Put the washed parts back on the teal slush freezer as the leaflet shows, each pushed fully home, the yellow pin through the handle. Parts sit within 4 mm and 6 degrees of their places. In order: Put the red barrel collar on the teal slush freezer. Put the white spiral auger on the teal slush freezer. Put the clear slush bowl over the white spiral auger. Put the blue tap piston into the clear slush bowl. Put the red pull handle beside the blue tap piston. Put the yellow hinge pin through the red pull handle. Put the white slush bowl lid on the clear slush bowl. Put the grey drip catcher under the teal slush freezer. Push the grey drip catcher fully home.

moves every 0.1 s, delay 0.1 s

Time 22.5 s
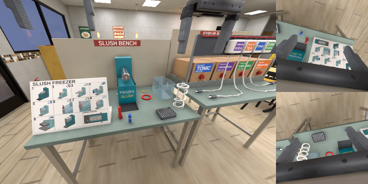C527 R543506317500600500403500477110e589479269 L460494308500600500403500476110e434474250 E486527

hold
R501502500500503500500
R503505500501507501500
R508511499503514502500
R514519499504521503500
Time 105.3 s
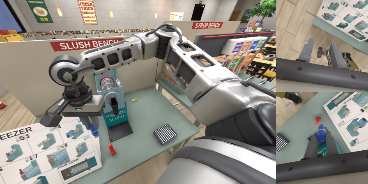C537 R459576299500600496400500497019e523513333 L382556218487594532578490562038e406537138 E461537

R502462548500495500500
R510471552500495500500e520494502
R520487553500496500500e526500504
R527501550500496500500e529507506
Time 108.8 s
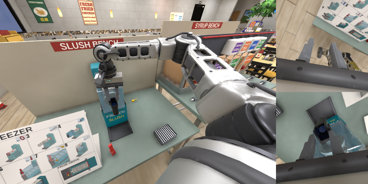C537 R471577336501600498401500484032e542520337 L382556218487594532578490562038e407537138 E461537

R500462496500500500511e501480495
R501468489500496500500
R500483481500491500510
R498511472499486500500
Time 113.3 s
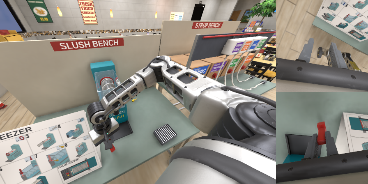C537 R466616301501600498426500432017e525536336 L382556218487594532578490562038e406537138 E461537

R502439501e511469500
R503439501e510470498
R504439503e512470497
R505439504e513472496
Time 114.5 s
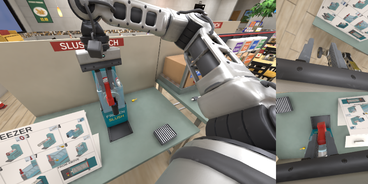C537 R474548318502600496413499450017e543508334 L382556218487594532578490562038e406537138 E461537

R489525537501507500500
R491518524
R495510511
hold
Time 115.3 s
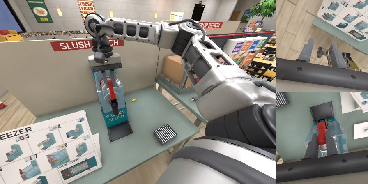C537 R470558335502600495408500460017e541513335 L382556218487594532578490562038e406537138 E461537

R496503495505499491500
R495503494506499490500
R496504495506499491500
R498504498
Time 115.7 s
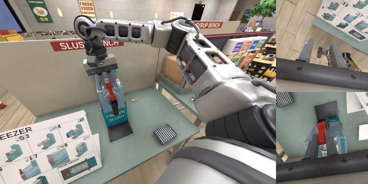C537 R469559334512599501409512460017e534511334 L382556218487594532577490562038e407537138 E461537

R500505499501500498500
R499504499
R498503499
R498501500499500501500
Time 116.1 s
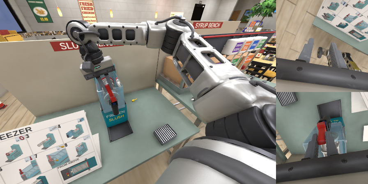C537 R468561333517598504410518460017e531511334 L382556218487594532578490562038e406537138 E461537

R500501500499500502500
R501501500499500504500
R501502501498500505500
R502502501498500505500
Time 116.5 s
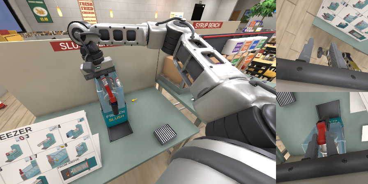C537 R468562333515599503410515460017e532512334 L382556218487594532578490562038e406537138 E461537

R502502501498500504500
R502501501498500504500
R502501502498500504500
R502502502498500504500
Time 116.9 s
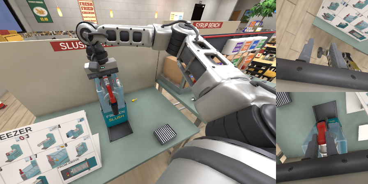C537 R469563333508600500409508459017e537513335 L382556218487594532578490562038e406537138 E461537

R503502502498500504500
R502503502498500503500
R501504503499500502500
R500505503
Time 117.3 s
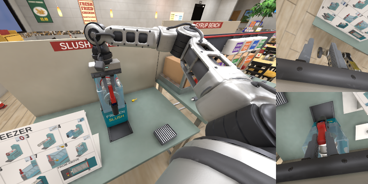C537 R470564334502600498409501459017e541515336 L382556218487594532578490562038e406537138 E461537

R499506503
R499507502
R500507501
R500508501
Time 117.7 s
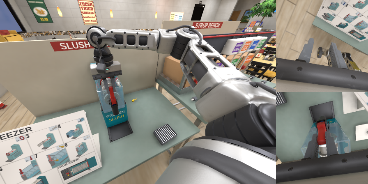C537 R470566335502600497409501459017e541516336 L382556218487594532577490562038e406537138 E461537

R500507500
R500504500
hold
hold
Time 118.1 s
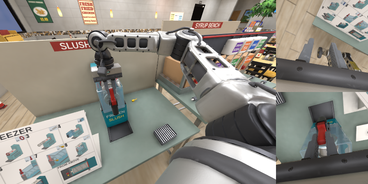C537 R470568335502600497409500459017e541517337 L382556218487594532578490562038e406537138 E461537

R500503502
R500505503500500500522
hold
hold
hold
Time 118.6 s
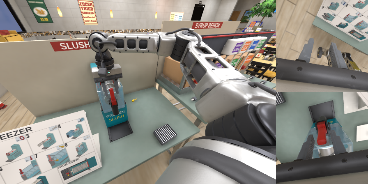C537 R470569336502600497409501459039e541518337 L382556218487594532578490562038e406537138 E461537

R500499500
hold
hold
hold
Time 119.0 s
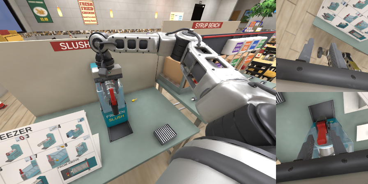C537 R470569336502600497409500459039e541518337 L382556218487594532577490562038e406537138 E461537

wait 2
R500493500
R500484500e500491498
R500475500e499485496
R500471499
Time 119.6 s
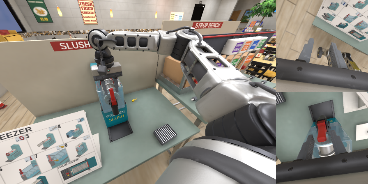C537 R470566336501600497409500459039e541516336 L382556218487594532578490562038e406537138 E461537

R500473500
R500480500
R500490500
hold
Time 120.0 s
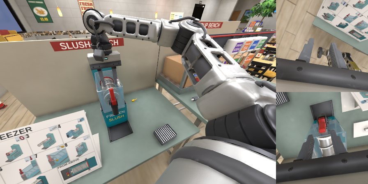C537 R470555336502600497409500459039e541511335 L382556218487594532577490562038e406537138 E461537

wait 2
R500500500
B500500498
B505500489
B514500473
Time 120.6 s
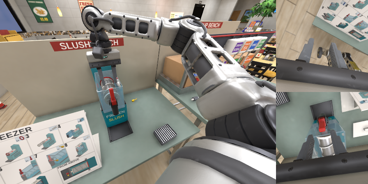C537 R470554336502600497409501459039e540511335 L382556218487594532578490562038e406537138 E461537

R500501502 B523499456
R500502503 L499501504 B530498444
B532498440
B530499443
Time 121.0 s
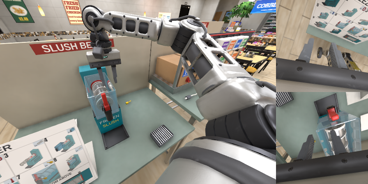C537 R470554336502600498409501459039e541511335 L382556218487594532578490562038e406537138 E461537

B524499453
B516499470
L501499498 B506500488
R500499498 L501499497
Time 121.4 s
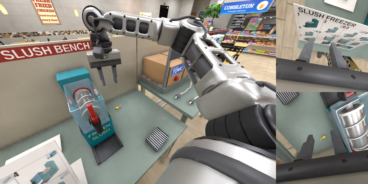C537 R470555336502600497409500459039e541511334 L382556218487594531578490562038e406537138 E461537

hold
hold
hold
hold
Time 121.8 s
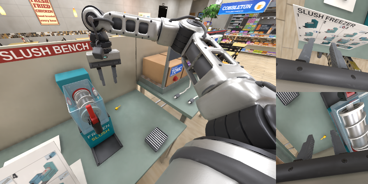C537 R470554336502600497409500459039e540511335 L382556218487594532577490562038e406537138 E461537

hold
R500492502501503501500
R499486506501507502495
R497494515503514504500
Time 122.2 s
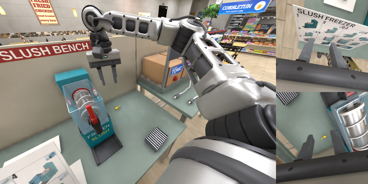C537 R470553336501600498408500461039e541510334 L382556218487594532578490562038e406537138 E461537

R495510525504521506496
R494528533504525507500
R494542535504525508500
R494550534503523508500
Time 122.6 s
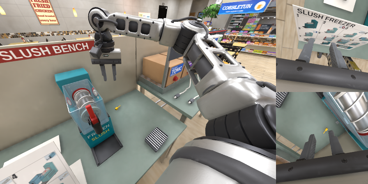C537 R468557346493600503401494488031e543512335 L382556218487594532578490562038e406537138 E461537

R494552531503520508496
R495553529502519508500e503520504
R495554528501518508500
R494555526501517507500
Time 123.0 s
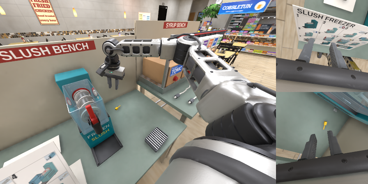C537 R466579359484598511403483519027e545522337 L382556218487594532578490562038e406537138 E461537

R494556524501516507500
R494556522501514507500
R494557520501514507500
R494557517500513507500
